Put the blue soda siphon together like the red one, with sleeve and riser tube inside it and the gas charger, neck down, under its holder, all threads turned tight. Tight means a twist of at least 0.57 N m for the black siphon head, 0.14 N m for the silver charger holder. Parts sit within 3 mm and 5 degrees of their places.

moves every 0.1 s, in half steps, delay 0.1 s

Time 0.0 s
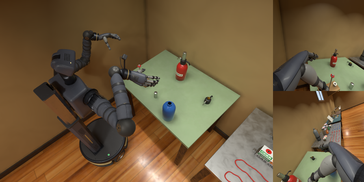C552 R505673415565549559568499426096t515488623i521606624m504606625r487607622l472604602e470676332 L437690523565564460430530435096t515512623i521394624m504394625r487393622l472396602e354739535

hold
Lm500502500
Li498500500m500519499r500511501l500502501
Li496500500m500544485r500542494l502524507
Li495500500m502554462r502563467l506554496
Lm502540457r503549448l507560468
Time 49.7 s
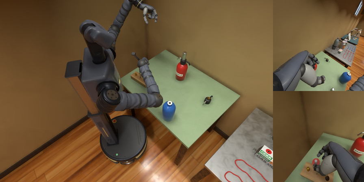C552 R485736505456581538566500575014t515526624i515567625m506544574r490540566l479539560e511708390 L513647519511570430401501486029t515484624i515424626m507456574r490460566l479461559e437679555

R496512502t500504500
R497506501t500503500i500496500
R500502500t500503500i500496500
Rt500503500i500496500
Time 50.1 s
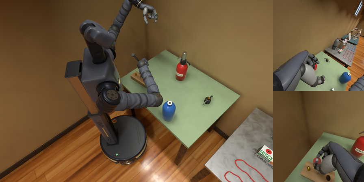C552 R485738506456581538566500576007t515531624i515563625m506544574r490540566l479539560e511708391 L513647519511570430401501486029t515484624i515424626m507456574r490460566l479461559e437678555

R501500498500502500500t500503500
Ri500497499
Rt501507498i501493498m500500497r500500498l500501498
Rt501510496i502489496r500500497l501500497
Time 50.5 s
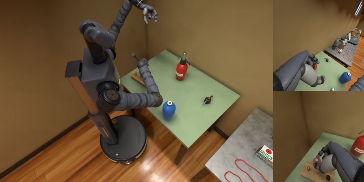C552 R485738506456581539566500575006t515532625i515561626m506544574r490540566l479539560e511708390 L513647519511570430401501486029t515484624i515424626m507456574r490460566l479461559e437678555

Rm500500497l501500497
R500498500m500500497r500500497l501501497
R500490500t501511497m500500497r500500497l501500498
R498476499m500500497r500500497l500500498
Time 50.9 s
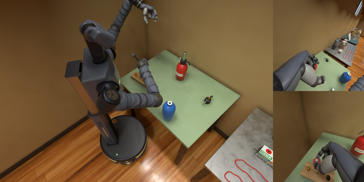C552 R485738506456581539566500575006t515531624i516560625m506544570r490540562l479540556e511708390 L513647519511570430401501486029t515484624i515424626m507456574r490460566l479461559e437678555

R498458499m500500497r500500497l500500498
R502444497e518470505
R507432486m500500497r500501497l500501498e536444498
R515426471500502500500e550420483
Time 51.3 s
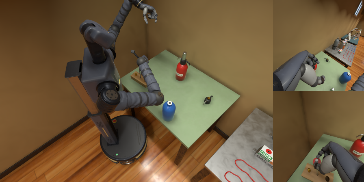C552 R485728505456581539566500575006t515531624i516560625m506544567r491540559l479540553e513705391 L513647519511570430401501486029t515484624i515424626m507456574r490460566l479461559e437679555

R524422454500504500500m500500497r499501498l500501498e550424466
R533424438500506500500e538452448
R536426426500506500500
R539430422499506502500m500501499r500501499l500501500
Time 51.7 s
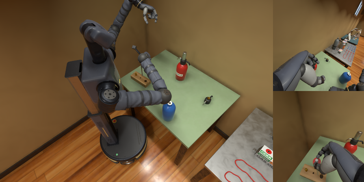C552 R491712495458581541569500572006t515531624i516560625m506544564r490541557l479541551e522691385 L513647519511570430401501485029t515484624i515424626m507456574r490460566l479461559e437679555

R542438417499506502500
R546444415500506500500
R547450411500506500500
R548456409500506500500e508470404
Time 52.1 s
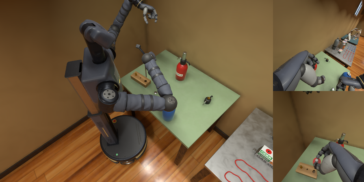C552 R500699477459581543572500569007t515531624i516560625m506545563r490542556l478542551e527685368 L513647519511570430401501485029t515484624i515424626m507456574r490460566l479461559e437679555

R549462407500504500500
R548466405500504500500
R548470405499506502500
R550474406499506502500
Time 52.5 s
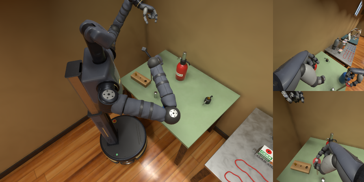C552 R510691457461581545575500566007t515531624i516560625m506545563r490542556l478542551e527680347 L513647519511570430401501486029t515484624i515424626m507456574r490460566l479461559e437679555

R551480404500506500500
R551484401500506500500
R551486401500506500500e450484403
R551488401500506500500
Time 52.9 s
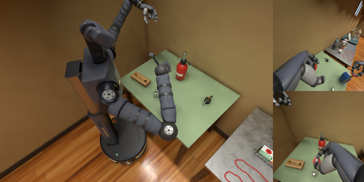C552 R521687437463581547578500562007t515531624i516560625m506545563r490542556l478542551e520678325 L513647519511570430401501486029t515484624i515424626m507456574r490460566l479461559e437679555

R551492401500506500500
R551496401499506502500
R550496406497506501500
R546498415498504499500
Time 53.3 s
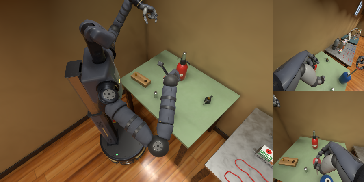C552 R532685415465581548581500558007t515531624i516560625m506545563r490542556l478542551e507675307 L513647519511570430401501486029t515484624i515424626m507456574r490460566l479461559e437679555

R535500434500504500500
R522500457
R510500478
hold
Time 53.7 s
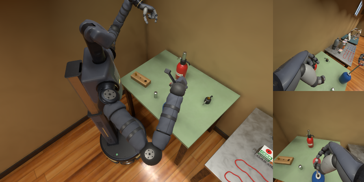C552 R539685403467581549583500556007t515531624i516560625m506545563r490542556l478542551e499674299 L513647518511570430401501486029t515484624i515424626m507456574r490460566l479461559e437679555

hold
hold
R501500503
R501504503497500501500
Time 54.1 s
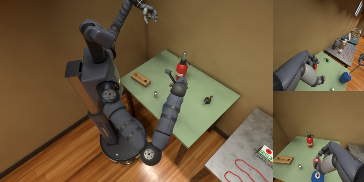C552 R539685403467581549583500556007t515531624i516560625m506545563r490542556l478542551e498674298 L513647519511570430401501486029t515484624i515424626m507456574r490460566l479461559e437679555

R501510503
R501518503497500501500
R501530503497500501500
R500540500
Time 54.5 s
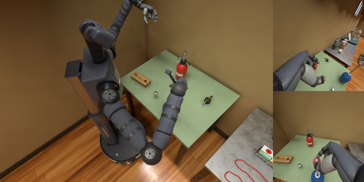C552 R539688403466582547583502556007t515531624i516560625m506545563r490542556l478542551e499674299 L513647519511570430401501485029t515484624i515424626m507456574r490460566l479461559e437679555

R500556500
R501572498
R498582499
R498584499e486520495
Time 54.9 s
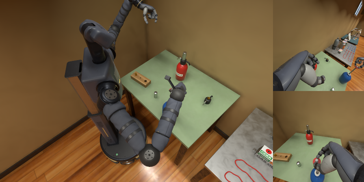C552 R539701403466582547583502556007t515531624i516560625m506545563r490542556l478542551e497678298 L513647519511570430401501486029t515484624i515424626m507456574r490460566l479461559e437679555

R500586500e488520497
R501586498
R500586500
R500582500
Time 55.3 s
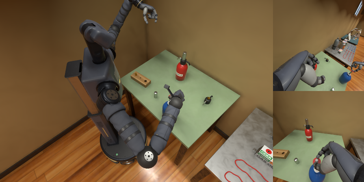C552 R539719403466582547583502556007t515531624i516560625m506545563r490542556l478542551e494683298 L513647519511570430401501485029t515484624i515424626m507456574r490460566l479461559e437678555

R500572500
R501558498
R500538500
R500520500r500501500
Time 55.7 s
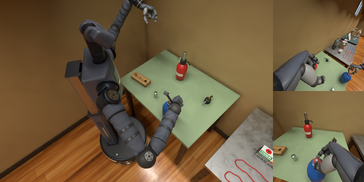C552 R539734403466582547583502556007t515531624i516560625m506545563r490542556l478542551e493689299 L513647519511570430401501485029t515484624i515424626m507456574r490460566l479461559e437678555

Rt501507498i501494498m500500502r500500501l500499501
Rt501500500i500502500m500499503r500499503l501499502
Rt500495500i499507500m500499509r500498508l501498507
Rt500494500i499508500m500499505r500499505
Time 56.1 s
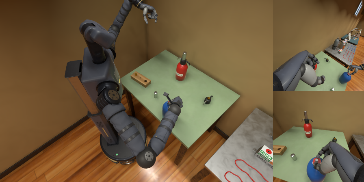C552 R539735403466582547583502556007t515531624i516561625m507544565r490541558l479541553e492690299 L513647519511570430401501486029t515484624i515424626m507456574r490460566l479461559e437678555

Rm500500503
Rm500500502r500500502l500500502
hold
Rm500500502r500500502
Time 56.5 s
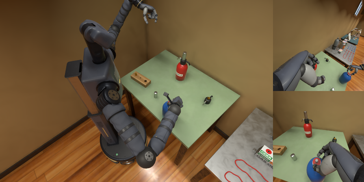C552 R539735403466582547583502556016t515526624i515569625m507544571r490541564l479540559e492690299 L513647519511570430401501486029t515484624i515424626m507456574r490460566l479461559e437679555

R501490498i500499500m500500502r500500502l500499501
R503478495
R505460493m500500502
R505448493
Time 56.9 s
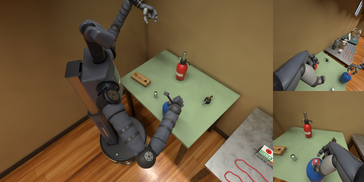C552 R540732403466582547583502556016t515525624i515568625m507544573r490541566l478539560e492689299 L513647519511570430401501486029t515484624i515424626m507456574r490460566l479461559e437679555

R503448495501500503500
R501460498
R500478500
hold
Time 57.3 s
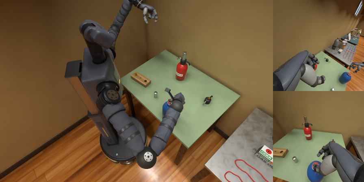C552 R540723402466581547583503556016t515525624i515568625m507543574r490541566l478539560e493686298 L513647519511570430401501486029t515484624i515424626m507456574r490460566l479461559e437679555

hold
hold
B504500498
B516500493
B531500486
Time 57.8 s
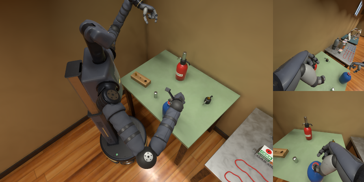C552 R540722402466581547583503556016t515525624i515568625m507543574r490541566l478539560e493685298 L514647518511570430401501486029t515484624i515424626m507456574r490460566l479461559e438679555

R510504499 B545499481
B553499478
R508504498 L513504499 B554499478
B548499480
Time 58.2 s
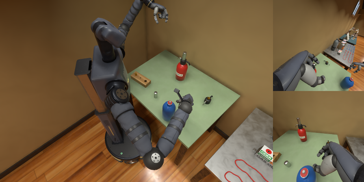C552 R556722397468581549586503551016t515525624i515568625m507543574r490541566l478539560e504685296 L536647516507570429400501491029t515483624i515424626m507456574r490460566l479461559e462679556

L488496500 B536500484
B521500492
hold
R492496502
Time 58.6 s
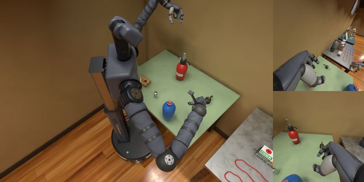C552 R573723393470581550588503548016t515525624i515568625m507543574r490541566l478539560e514685294 L558647512503571429400500495029t515483624i515424626m507456574r490460566l479461559e484679556

hold
hold
hold
hold
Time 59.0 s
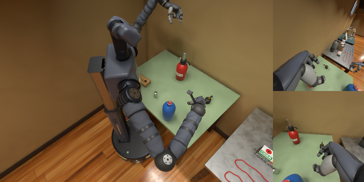C552 R571722393470581550588503548016t515525624i515568625m507543574r490541566l478539560e514685294 L556647512504570429400501495029t515483624i515424626m507456574r490460566l479461559e484679556

hold
hold
R496506500504496502500 L505512491503502499500
R494518499509492505500 L517528482504504500500
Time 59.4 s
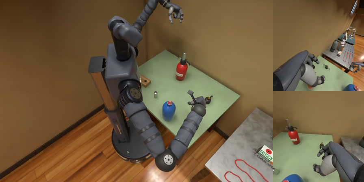C552 R571722393470581550588503548016t515525624i515568625m507543574r490541566l478539560e514685294 L556647512504570429400501496029t515483624i515424626m507456574r490460566l479461559e484679556

R491534500515486506500 L532550467509506500500
R487544500520482509500 L540564456513506500500
R484550500523478512500 L545576447515508501500
R481552501525476513500 L546580445514510499500
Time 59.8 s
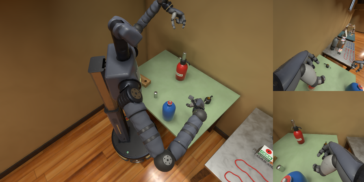C552 R569728394462574555583501556016t515525624i515568625m507543574r490541566l478539560e513689295 L562657506501575434400501500029t515483624i515424626m507456574r490460566l479461559e486681555

R481552501525476513500 L548584444514510499500
R483554502524476515500 L549584444516510500500
R483554502523476517500 L549582444517508498500
R482554504523476517500 L547582443515508497500
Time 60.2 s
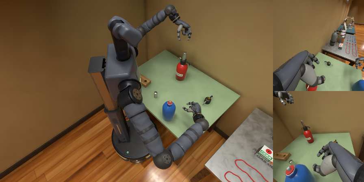C552 R565739394445559559572499569016t515525624i515568625m507543574r490541566l478539560e513700300 L572675495496582443400500507029t515483624i515424626m507456574r490460566l479461559e494687552

R480554503520476518500 L547584443515510497500
R480554503519476519500 L547584443515510497500
R482554504519476519500e527538556 L549582444515508497500
R482554504519476519500 L549582444515508497500
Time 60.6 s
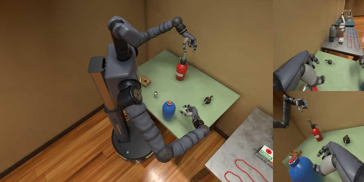C552 R560750394428541556559495580016t515525624i515568625m507543574r490541566l478539560e516711310 L582693483493588453401500515029t515483624i515424626m507456574r490460566l479461559e503694545

R482550504516478520500 L546582445515510497500
R484546505515480519500 L546584445515510497500
R486536504510484515500 L547584443516508495500
R492524502506488510500 L547584443516508495500
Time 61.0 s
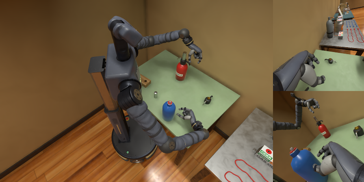C552 R556760395415523547547492588016t515525624i515568625m507543574r490541566l478539560e521718324 L592711472492593464402500522029t515483624i515424626m507456574r490460566l479461559e513702535

R496512500 L547582443515510494500
R498504499502498501500 L546582445515510494500
L546584445515508494500
R500500500500500500500 L546584445515508494500
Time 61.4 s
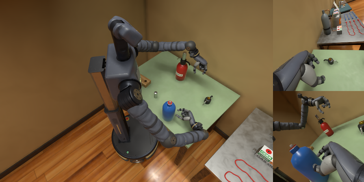C552 R554763395411518543542491590016t515525624i515568625m507543574r490541566l478539560e524720330 L602729460493597475404500529029t515483624i515424626m507456574r490460566l479461559e521708524

L547584443515510494500
L547584443515510494500
L547584443515508492500
L546584445515508492500
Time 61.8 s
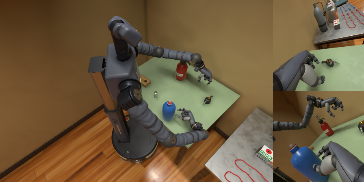C552 R554763395411518543542491590016t515525624i515568625m507543574r490541566l478539560e524720330 L612747448494599486407500536029t515483624i515424626m507456574r490460566l479461559e528712510

L544580449513508493500
L542572452511508492500
L531556464510506494500
L521538477506504497500
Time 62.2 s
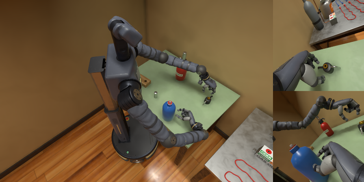C552 R554763395411518543542491590016t515525624i515568625m507543574r490541566l478539560e524720330 L622764437498600497409500542029t515483624i515424626m507456574r490460566l479461559e534712493

L512518491
hold
hold
hold
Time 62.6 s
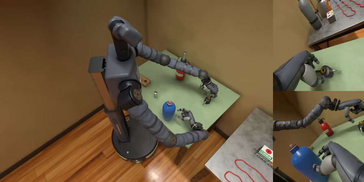C552 R554763395411518543542491590016t515525624i515568625m507543574r490541566l478539560e524720330 L625769434500600500410500544029t515483624i515424626m507456574r490460566l479461559e536712487

hold
Lt500503501i501495501m499500505
Lt500512502i503486502m499499521
Lt500521501i505480501m498478542
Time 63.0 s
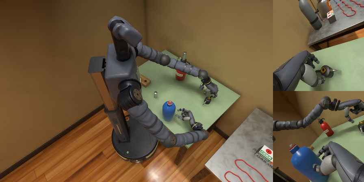C552 R554763395411518543542491590016t515525624i515568625m507543574r490541566l478539560e524720330 L625769434500600500410500544032t515486625i516420626m506457578r490460566l479461559e536712487

Lt501522498i506478497m500445543
Lt501516497i506485497m501447527
Lm502462507
Lm501483500
